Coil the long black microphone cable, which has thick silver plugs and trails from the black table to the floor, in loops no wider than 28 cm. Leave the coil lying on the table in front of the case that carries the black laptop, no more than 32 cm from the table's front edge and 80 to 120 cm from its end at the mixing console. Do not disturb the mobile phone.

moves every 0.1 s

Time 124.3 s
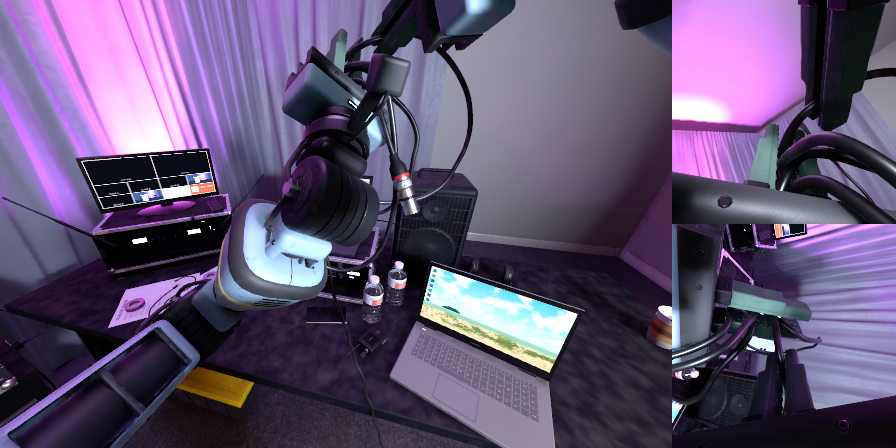C526 R516483340467537587474408530005e591513276 L505482346509431572576551541012e449575321 E514526

R500500500500500500526
hold
hold
hold
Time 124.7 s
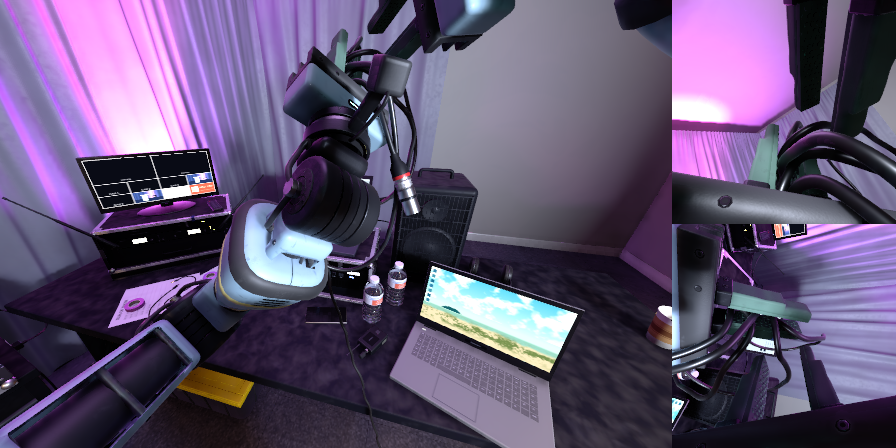C526 R516483340467537587474408530031e590513276 L505482346509431572575551541012e449575321 E514526

hold
R506495489
R514489473
R522490466499500505500
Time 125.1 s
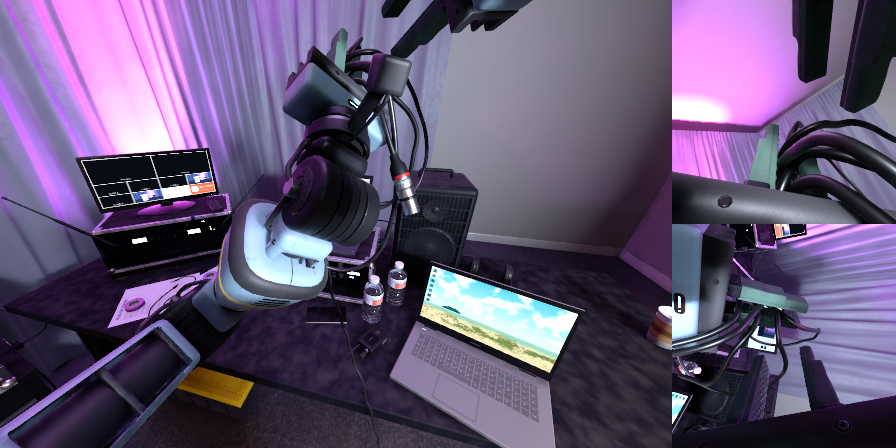C526 R520480333467537587475408530031e594511274 L505482346509431572575551541012e449575321 E514526

R528495468496498511500
R536504474493496517500
R542510478492494522500
R544513480491494525500
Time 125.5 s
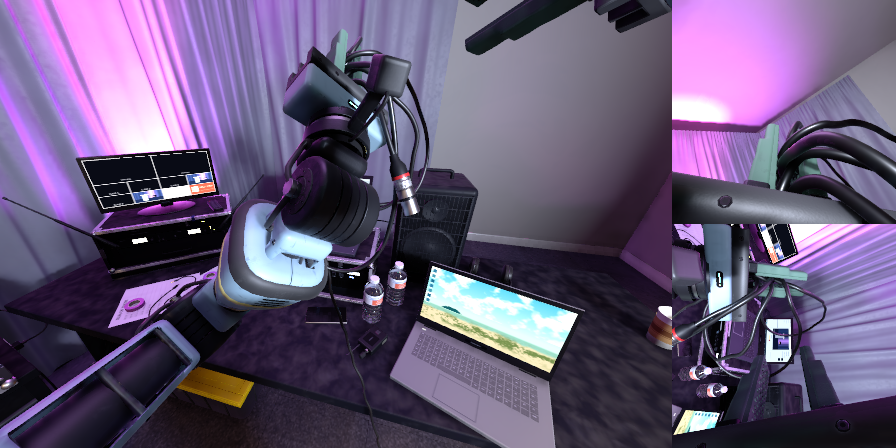C526 R536483321451533581499407538031e609521269 L505482346509431572575552541012e449575321 E514526

R544513479490494527500
R540518482488496528500
R535527489485499528500
R529536496481502528500
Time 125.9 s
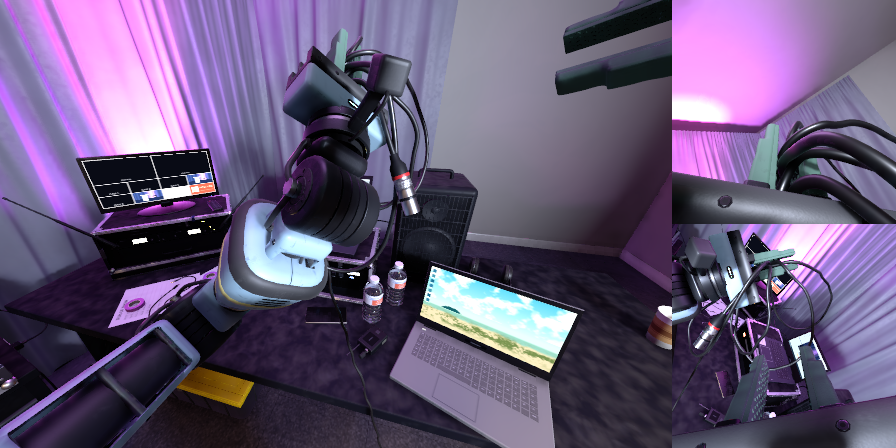C525 R552492315436524573534424555031e625542262 L505482346509431572575551541012e449575321 E514526

R523544502477505529500
R520548504475506530500
R519549504475507530500
R519549504475507529500 L500499500500504499500
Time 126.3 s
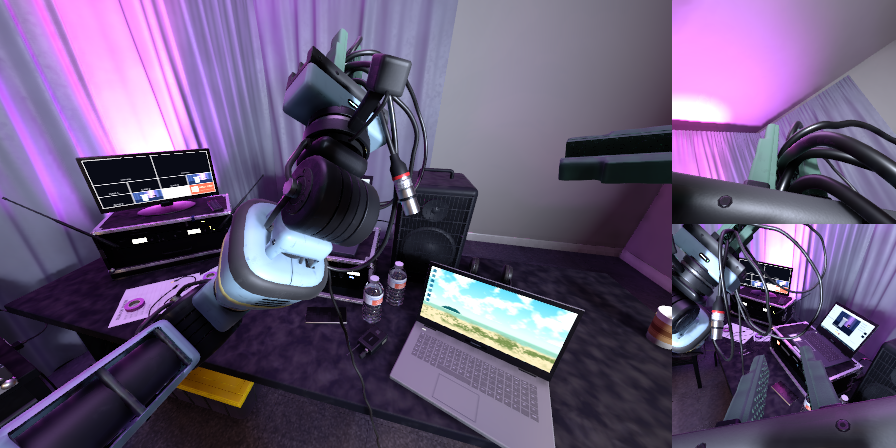C526 R561514316433520572566471570031e634562250 L505482346509431572576551540012e449575321 E514526

R519549504475507529503e508540467 L501499500500508499500
R516549504474507529500 L502500500500510500500
R512548504474508529507 L501500500500511500500
R503548503473508529500 L501500500500511500500
